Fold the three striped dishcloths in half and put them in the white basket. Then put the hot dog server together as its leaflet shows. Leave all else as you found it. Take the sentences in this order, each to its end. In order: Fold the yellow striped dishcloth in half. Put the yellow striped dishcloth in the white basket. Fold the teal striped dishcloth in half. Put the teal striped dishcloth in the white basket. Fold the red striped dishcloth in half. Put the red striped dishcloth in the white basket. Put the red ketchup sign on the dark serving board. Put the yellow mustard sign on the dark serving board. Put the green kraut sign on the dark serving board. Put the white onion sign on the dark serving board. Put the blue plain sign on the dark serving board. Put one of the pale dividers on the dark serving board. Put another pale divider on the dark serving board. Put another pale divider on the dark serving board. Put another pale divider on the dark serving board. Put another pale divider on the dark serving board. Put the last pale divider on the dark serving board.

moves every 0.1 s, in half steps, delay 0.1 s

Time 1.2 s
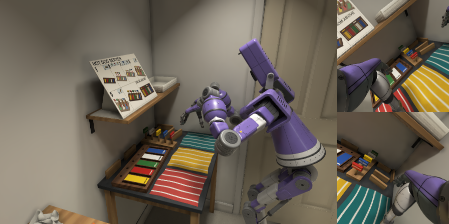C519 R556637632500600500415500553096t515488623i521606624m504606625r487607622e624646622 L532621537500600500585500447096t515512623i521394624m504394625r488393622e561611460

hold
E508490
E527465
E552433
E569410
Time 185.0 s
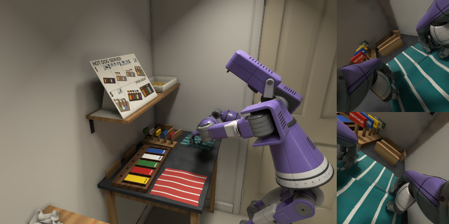C519 R565690643501600500414501550035t515523624i521572626m504573626r488573622e651651598 L550689606500600500588500453026t517468622i521432624m504421625r488422622e551627522

Lm500504501r500506499
R500500500 L500500500m500505500r500505500
L500502500m500505500r500504500
R498502501 L498504501t500497500i500502500m500501500
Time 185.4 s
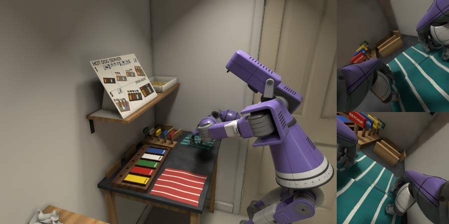C519 R565690643501600500414501550037t515521624i521573626m504573626r487573622e651651598 L550689606499600500588500453037t515478624i521428626m504424625r488426622e551627522

R494504501 L496506502t500501500i500500499m500501500r500501500
R492506502501498502500 L495506503500498500500i500499500m500502500
R494506501 L494508501t500501500i500499500
R495506503 L494508501500498500500
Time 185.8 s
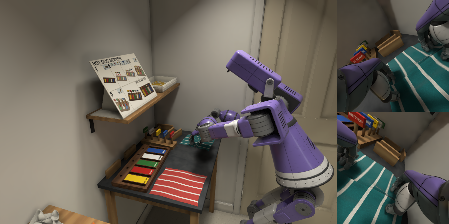C519 R564691643501600500413501550037t515521624i521573626m504573626r487573622e650651598 L549690606499600500588500453036t515479624i521428625m504427625r488427622e552628522

R495504503500498500500 L496506500
R496504502 L498504501
L498504501
hold
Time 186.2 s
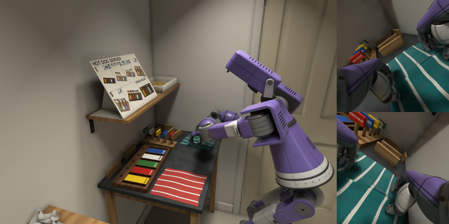C519 R563692644501600500413500549037t515521624i521573626m504573626r487573622e649651598 L548691606499600500589500454035t515478624i521428625m504427625r488427622e552628522

R500500500
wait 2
R500502500 L500502500
R500506500 L500504500
R500508500 L500506500
R500510500m500501500 L500508500
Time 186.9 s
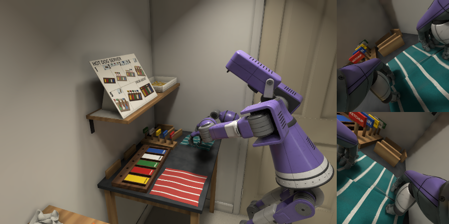C519 R563692644500600500413500549037t515521624i521573626m504572625r487573622e649651598 L548692606499600500589501454035t515478624i521428625m504428625r488427622e552628522

R500510500500500500500 L500510500499500498500
Ri500501500
Rm499502500 L500508500m499501500
hold
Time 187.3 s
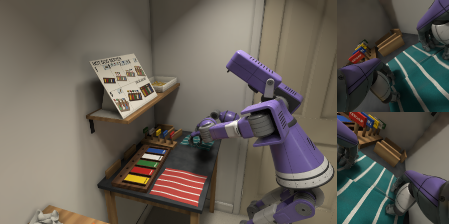C519 R563692644500600500413500549038t515520624i521572625m504572625r487573622e649651598 L548692607500600500589500454035t515478624i521428625m504428625r488427622e553628523

Lt500500501
Rt501501500m500501500
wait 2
Ri501500500r500499500 Lt501498500m501501500r500501500
R500508500t500505500i500496500m500496500r500495500 L500508500t501494500i500504500m501505500r500505500
L500506500499500498500
Ri500495500m500495500r500495500 L500506500498500496500t500494500i500505500m500505500r500505500
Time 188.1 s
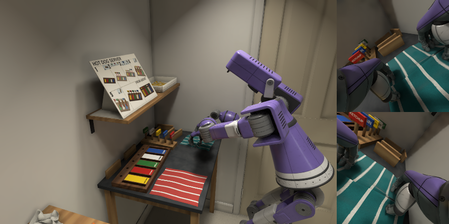C519 R563692644500600500413500549036t515520624i521571625m504572625r488570622e649651598 L548692607500600500589499454032t514477625i521430625m504430625r488430622e552628523

Rt500501500i500495500m500495500r500495500 Lt500493499i500505500m500505500r500505500
Ri500494500m500495500r500495500 L500508500t500494499i500505500m500505500r500505500
Ri500494500m500495500r500495500 L502508499499500498500t500495500i500506500m500505500r500505500
Ri500493499m500495500r500495500 Li500506500m500505500r500505500
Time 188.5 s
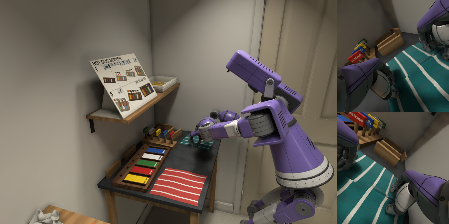C519 R562692644500600500413499549033t514520625i521569626m504566625r488564622e649651598 L547692607501600500589499454020t515469624i521433626m504435625r488436622e552628523

Ri500497499m500495500r500495500 Lt500497500i500502499m500505500r500505500
R504510498m500495500r500495500 Lt500495500m500505500r500505500
Rm500495500r500494500 Lt500495500m500505500r500505500
Rm500495500r500494500 L504506498t500495500i500501500m500506500r500505500
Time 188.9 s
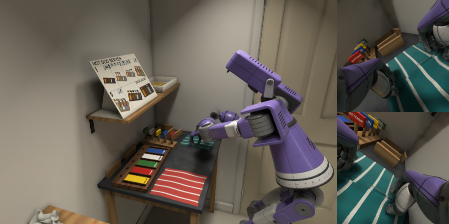C519 R562692644499600500413499549028t514521624i521568626m504559625r487558622e649651598 L547692607501600500589499454013t515465625i521433625m504440626r488443622e552628523

Ri500498500m500495500r500494500 Lt500495500m500501500r500505500
Rm500495500r500494500 L504508498t500495500m500500499r500505500
Rm500495500r500494500 Lt500495500r500505500
Rm500494500 L504508498t500494500r500505500
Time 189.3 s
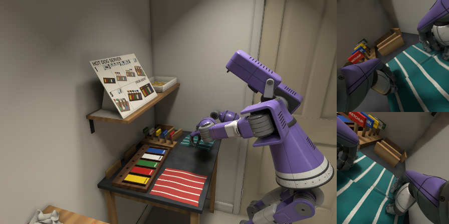C519 R562692644499600500413499549025t514521624i521568626m504553626r487550622e649651598 L548692607502600499589498454007t515459625i521434626m504441625r488449622e552628523

Rm500494500
Rt501507499i500496499m501498499r500505499 Lt500497499i500502500m500501500r500493500
Rt501512499i500494499m501497498r500505500 Lt500492497i500507499m500504499r500493500
Rt501514497i500493498m501496497r500503500 Lt501488496i500509498m500506499
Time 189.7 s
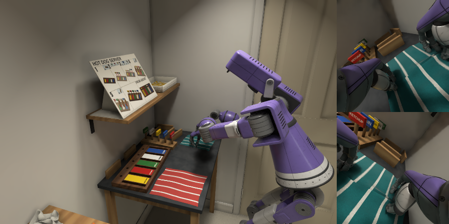C519 R562692644499600501413499549020t515523624i521565626m503551626r487548622e649651598 L548692607502600500589498454005t515456625i521433626m504440625r488451622e552628523

Rt501511498i500494499 Li500509498
Ri500496499m500497499r500498500
R498508501
Rt501509498i500498500m500497500 Lt500494498i500504499m500505499r500501500
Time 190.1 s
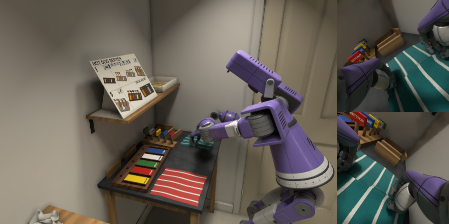C519 R563692644500600500413500549008t515530624i521557624m504547624r487550622e649651598 L548692607502600500589498454000t516449623i521439625m504442626r488445622e552628523

Rr500499500
Rr500499500
R498506501t501509498i500498499m500497499r500498500 Li499505499
hold
Ri500498500
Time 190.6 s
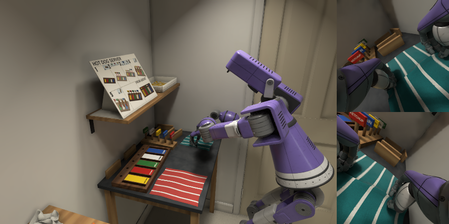C519 R563692644500600500413500549003t515533623i521555623m504546624r487548622e649651598 L548692607502600499589498454000t515449623i521439625m504443626r488446622e552628523

R500508500r500499500 Lm500505498r500501500
Rt501508498
hold
Ri500499500
Rt501509498 Lt501494498i500505499m501504499
Rt502515496i499496498m501496498 Lt501488495i500508497m501506498
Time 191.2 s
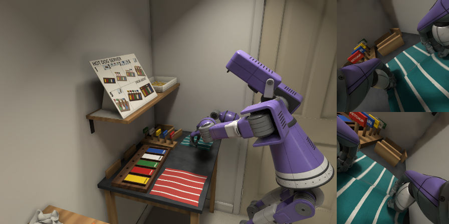C519 R563692644500600500413500549002t515533623i521554624m504545625r487547622e649651598 L548692607502600500589498454000t515448623i521440625m503444625r488447622e552628523

R500506500t502518494i499494497 Lt502484493i500510497m501507498
Rt502518494m501495497 L502508499i499511496m500505498
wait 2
Lm501504498
R498508501
L502506499
hold
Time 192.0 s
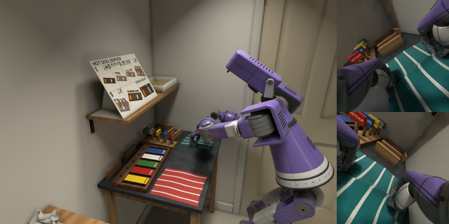C519 R563692644500600500413500549000t515535623i520553623m505547625r487547622e649651598 L548692607502600500589498454000t515446622i521439625m504448624r488447622e552628523

hold
R500506500
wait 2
R498504501 L502504499
R498500501 L502500499
R498494501 L500494500
R498488501498500501500 L500488500498500501500
R498484501 L500484500
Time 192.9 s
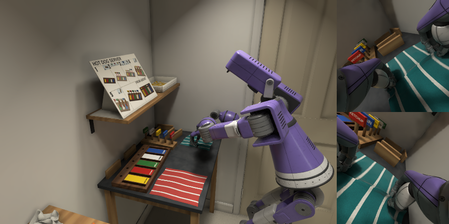C519 R563691644500600500413500549000t515535623i520553623m505547625r487547622e649651598 L548691607502600499589498454000t515446622i521439625m504448624r488447622e552628523

R498482501 L500484500
R498484501 L500484500501500502500
R497486499 L500486500
R499490498 L500490500
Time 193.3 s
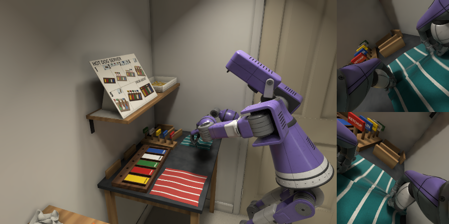C519 R562687644500600500413500549000t515535623i520553623m505547625r487547622e649650599 L548687607501600499589499454000t515446622i521439625m504448624r488447622e551627523

hold
Lt502489493
Lt502490493
R500500500 L500500500t502491494i500511496m500503498
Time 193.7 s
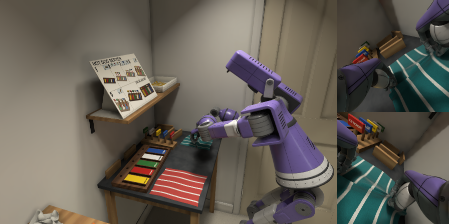C519 R562686644500600500413500549000t515535623i520553623m505547625r487547622e649650599 L548686607501600499589499454000t515447622i521439625m504448624r488447622e551626523

R500498500 Lt501503499i500503498m500495500r499493500
R500496500 Lt500522503i500491501m499483502r499486500
R500494500 L499500503t499530503i500485501m499478502r500483500
R498492501 Lt499528502m500484501r501489500
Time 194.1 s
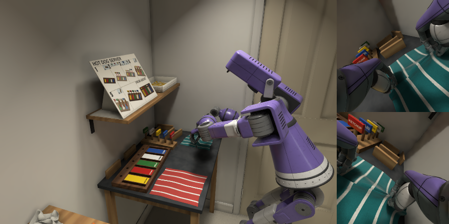C519 R562686644500600500413500549000t515535623i520553623m505547625r487547622e649649599 L548686607501600499589499454008t516459623i521436625m504438625r487437622e551626523

R498490501 Li500493500m500492500r500491500
R500490500 L498498501t500506500i499499500
R500492500 Lm500499500
R498492501
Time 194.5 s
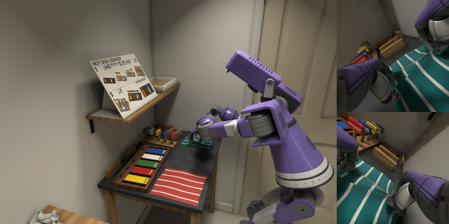C519 R562684644500600500413500549000t515535623i520553623m505547625r487547622e649649600 L548686607501600499589499454040t515481624i521426626m504426625r487426622e551626523

R498492501 L499500503
R500494500502500499500
R500496500
R500498500
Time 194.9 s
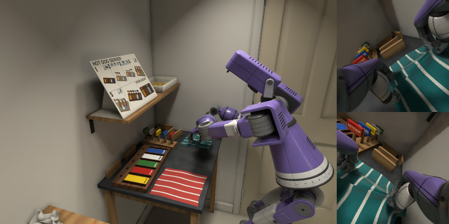C519 R562682644500600500413500549000t515535623i520553623m505547625r487547622e648648600 L547686607501600499589499454040t515481624i521426626m504426625r487425622e551626523

hold
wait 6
L500504500
L500506500
L501510502502500499500
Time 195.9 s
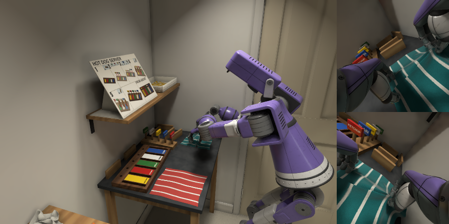C519 R562682644500600500413500549000t515535623i520553623m505547625r487547622e648648600 L547687607501600499589499454040t515481624i521426626m504426625r487425622e552626523

L501512502
L499514503
L498514501501498502500
L500514500
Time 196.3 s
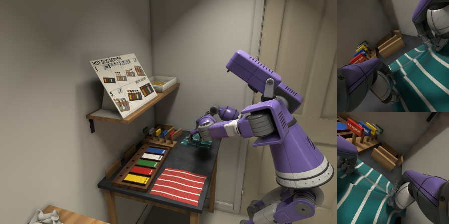C519 R562682644500600500413500549000t515535623i520553623m505547625r487547622e648648600 L547689608501600500589499454040t515481624i521426626m504426625r487425622e553628523

L501512502
L501508502
L500506500
hold
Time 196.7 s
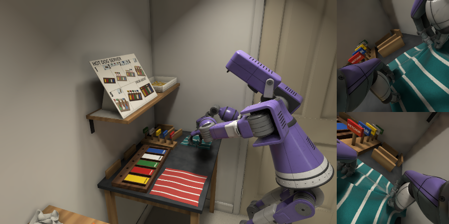C519 R562682644500600500413500549000t515535623i520553623m505547625r487547622e648648600 L547691608500600500589500455040t515481624i521426626m504426625r487425622e554628524

hold
hold
L500502500
L500506500
L500508500
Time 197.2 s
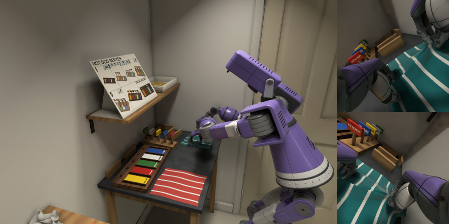C519 R562682644500600500413500549000t515535623i520553623m505547625r487547622e648648600 L547692608500600500589500455039t515481624i521427625m504426625r487425622e554629524

L500510500
Li501499500
hold
Lt501499500
Lm501499501
hold
Lt501498500i501498500
L500508500m500498501
hold
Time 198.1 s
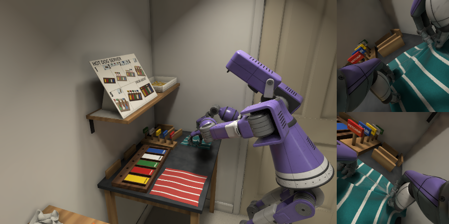C519 R562682644500600500413500549000t515535623i520553623m505547625r487547622e648648600 L547692608500600500589500455040t515481624i522426625m504426625r487425622e554629524

hold
Lt500494500i499504500m500504500r500506500
hold
Li499504500m500505500r500506500
L500508500500500500500t500499500i500504500m500505500r500506500
Li500504500m501500500r500506500
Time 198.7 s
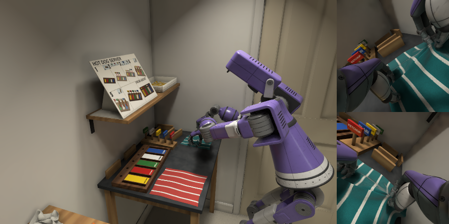C519 R562682644500600500413500549000t515535623i520553623m505547625r487547622e648648600 L547692608500600500589500455037t514481625i521430625m504428625r487432622e554629524

Li500504500r500506500
Li500504500m500499500r500506499
Li500504500r500506499
Li500505500r500506500
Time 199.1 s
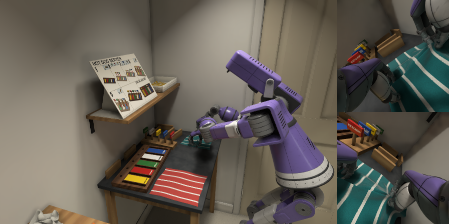C519 R562682644500600500413500549000t515535623i520553623m505547625r487547622e648648600 L547692608500600500589500455035t514481625i521433626m504428625r487440622e554629524

Li500506500r500505500
Lt501496499i500502499r500499500
Lt501491499i500504499m500502500r500493500
Lt501487498i500507498m500504499
